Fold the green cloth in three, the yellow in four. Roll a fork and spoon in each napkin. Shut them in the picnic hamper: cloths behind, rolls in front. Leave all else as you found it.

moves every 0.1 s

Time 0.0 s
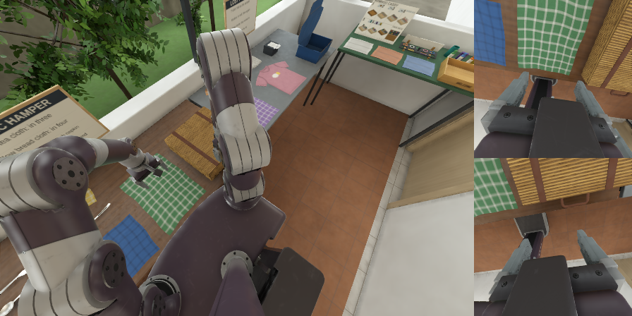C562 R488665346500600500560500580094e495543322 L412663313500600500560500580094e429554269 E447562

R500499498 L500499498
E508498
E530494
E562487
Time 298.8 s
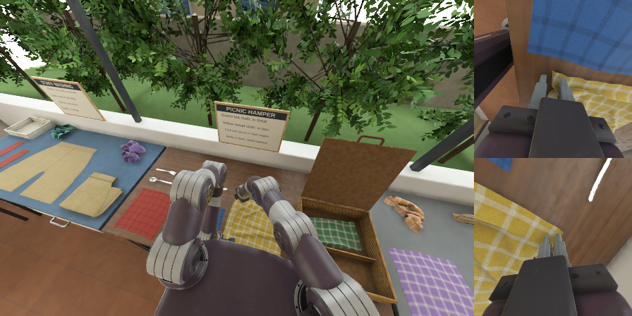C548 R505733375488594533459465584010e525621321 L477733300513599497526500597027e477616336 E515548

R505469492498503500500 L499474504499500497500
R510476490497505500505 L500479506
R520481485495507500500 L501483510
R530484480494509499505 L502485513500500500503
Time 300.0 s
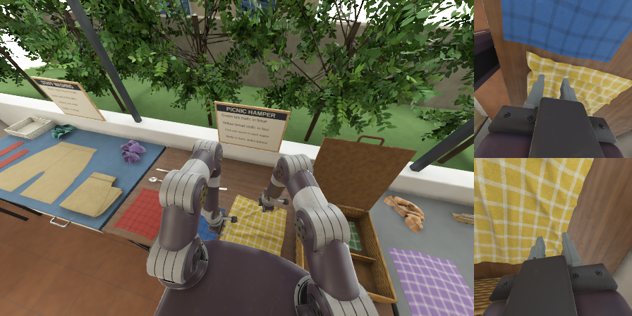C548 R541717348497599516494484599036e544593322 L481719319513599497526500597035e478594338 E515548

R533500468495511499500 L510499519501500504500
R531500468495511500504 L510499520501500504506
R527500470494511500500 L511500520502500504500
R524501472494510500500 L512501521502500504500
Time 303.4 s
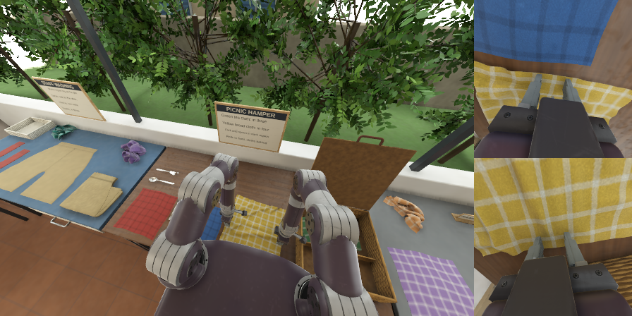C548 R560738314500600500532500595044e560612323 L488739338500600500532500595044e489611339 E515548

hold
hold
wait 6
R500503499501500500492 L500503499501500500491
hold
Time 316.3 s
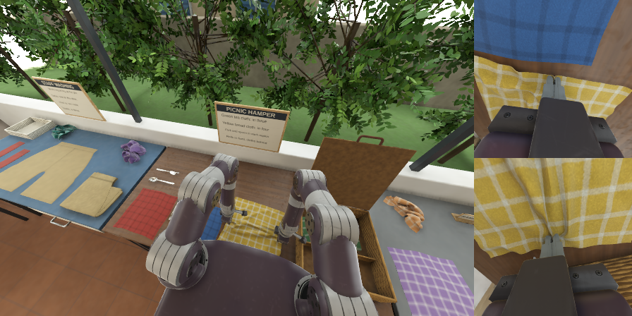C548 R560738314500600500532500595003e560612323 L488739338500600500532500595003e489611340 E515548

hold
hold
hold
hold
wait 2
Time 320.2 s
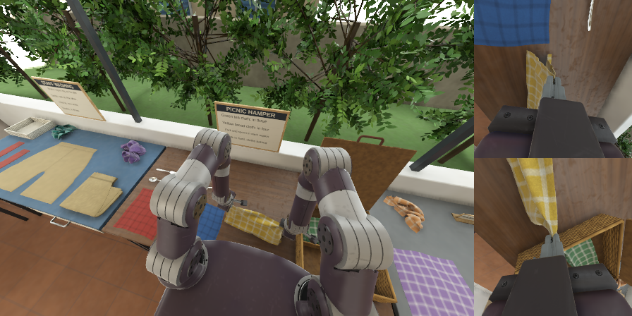C548 R561699314510597521543477587003e555576312 L492700347513596526543471586003e484576329 E515548

R506481501503510498500 L518481522507510496500
R507482501503510498500 L522482524507510496500
R508485501503510498500 L524484525507509495500
R509488501503510498500 L525487525507509495500
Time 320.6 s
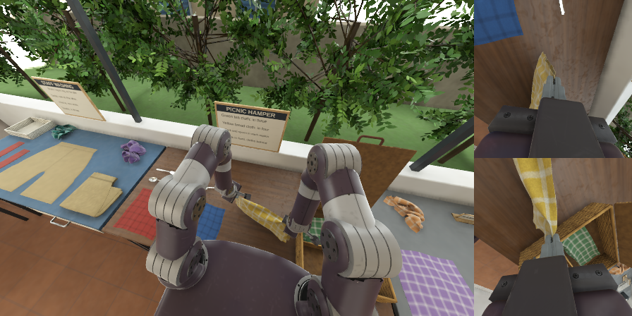C548 R563692314516596523555472579003e554569308 L501693358523591533552460576003e484571327 E515548

R509491501503509498500 L524491524507510496500
R508494502502509498500 L523494523506510496500
R507497502501508499500 L522496521504508496500
R507499502501507499500 L521498519503507497500
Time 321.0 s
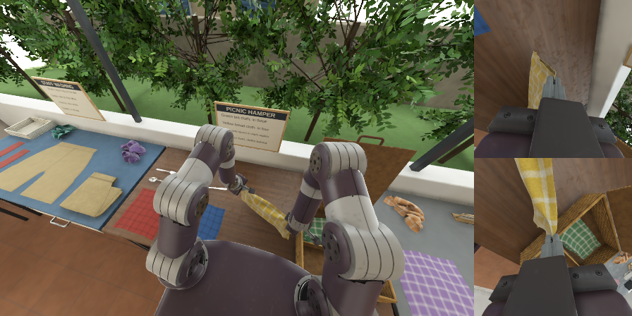C548 R567690315520595523564469571003e555566306 L511691367532588536558452565003e485573329 E515548

R508500503501507499500 L520499518503507497500
R508500503501507499500 L520499518503507497500
R508500504501507499500 L521499518503507497500
R508500505501507499500 L521499517503507497500
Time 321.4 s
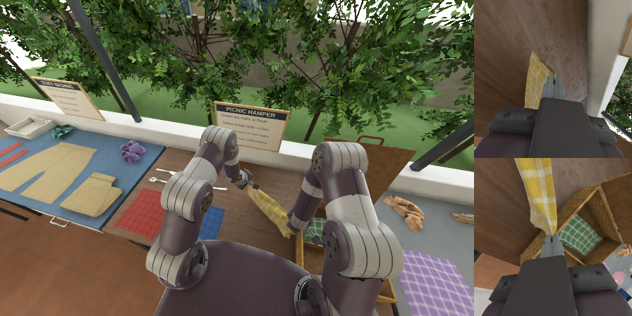C548 R570690317524594522570467563003e556567307 L519691375539585535563447557003e488576332 E515548

R508500505501507499500 L521500516502506497500
R508501506500507500500 L521500516502506498500
R508501507500506500500 L521500516503507498500
R508501506501506499500 L520501514503507497500
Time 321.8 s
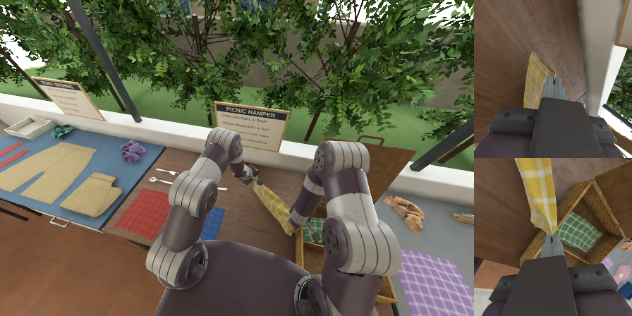C548 R574691320526594520576467556003e558567308 L528692382545583534566444549003e490580335 E515548

R506501505501505499500 L516501511502505497500
R504501504501504499500 L511500507501503498500
R502500501 L505499503501502499500
hold
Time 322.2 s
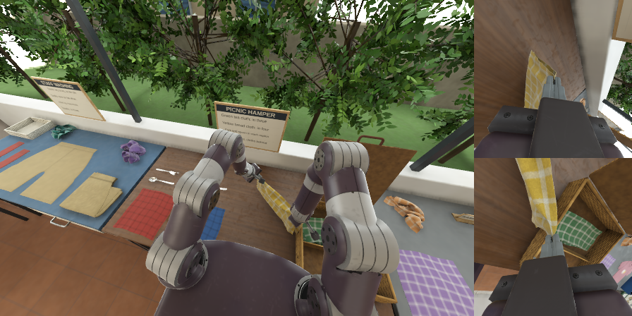C548 R575691322528594520578465552003e558568309 L533692385548581533567441545003e492583337 E515548

hold
hold
L500500499
hold
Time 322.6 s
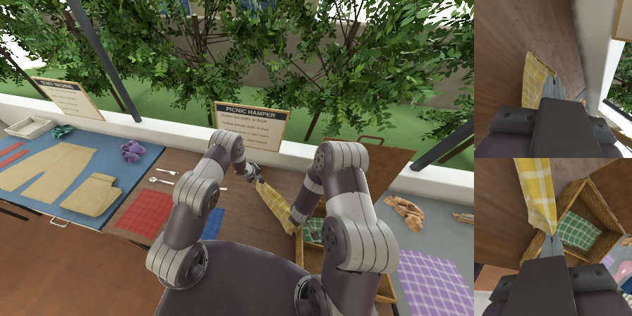C548 R576691322528594520578465552003e558568309 L533693385549581533567441545003e492583337 E515548

hold
hold
hold
hold
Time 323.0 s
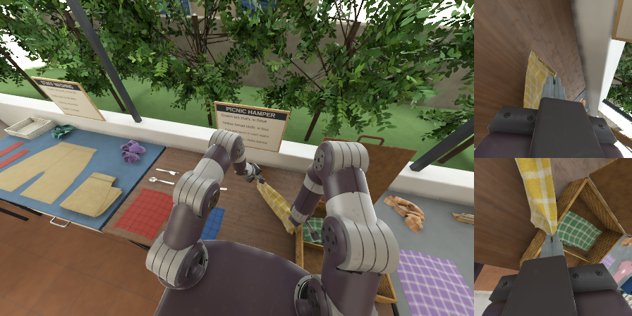C548 R575691322528594520578465552003e558568309 L533693385548581533567441545003e492583337 E515548

hold
hold
hold
hold
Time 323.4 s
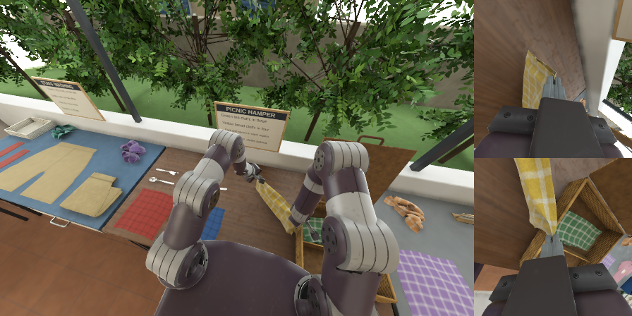C548 R575691322528594520578465552003e558568309 L533693385548581533567441545003e492583337 E515548

hold
hold
hold
hold
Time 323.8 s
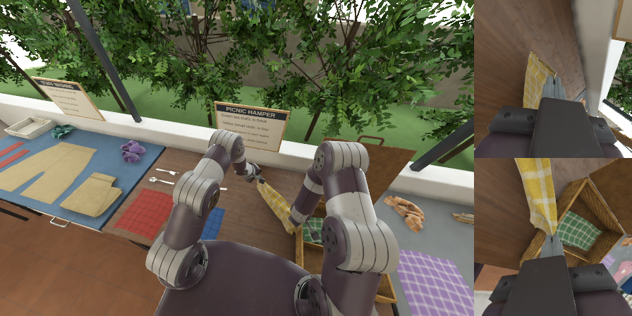C548 R575691322528594520578465552003e558568309 L533693385548581533567441545003e492583337 E515548

hold
hold
hold
hold
hold
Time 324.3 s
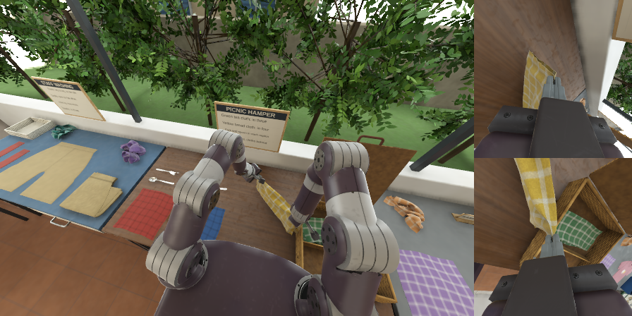C548 R575691322528594520578465552003e558568309 L533693385548581533567441545003e492583337 E515548

hold
hold
hold
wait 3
R499500498 L499500499
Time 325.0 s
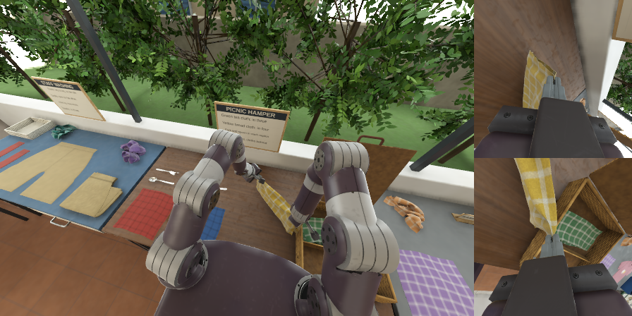C548 R575691322528594520578465552003e558568309 L533693385548581533567441545003e492583337 E515548

R498501497 L498501499501500499500
R497503495500501500500 L497502499
R496505495 L497503499501501498500
R496506494500501500500 L496505499
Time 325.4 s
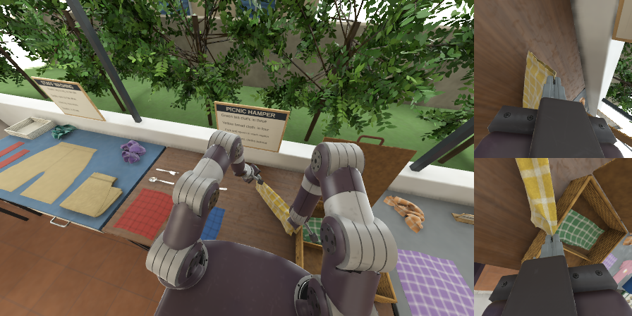C548 R574693320529594520578465552003e557570310 L532694385550580534566440544003e491584338 E515548

R495506494 L495507498501501498500
R494507494 L494508497502501498500
R492508494 L492508496502500498500
R490510493 L490509493502500498500
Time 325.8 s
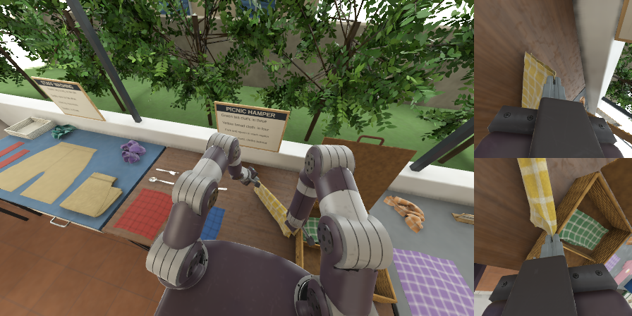C548 R572697318529594520579465551003e555573311 L529698384552578535565437542003e489588339 E515548

R489511492 L489510491502500498500
R489511492 L489511491501500498500
R489511492 L488512492501500498500
R488512491 L488513492501500498500
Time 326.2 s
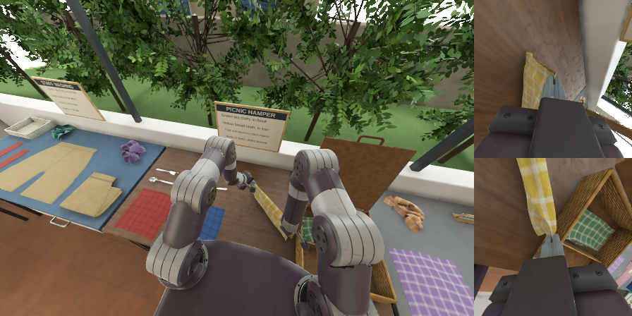C548 R567702315529594519579465551003e550579313 L524703381555575536563434541003e486592340 E515548

R487513491 L488513491501500498500
R487514491 L487513490501500498500
R487514490 L487514490502500498500
R487514490 L486514491
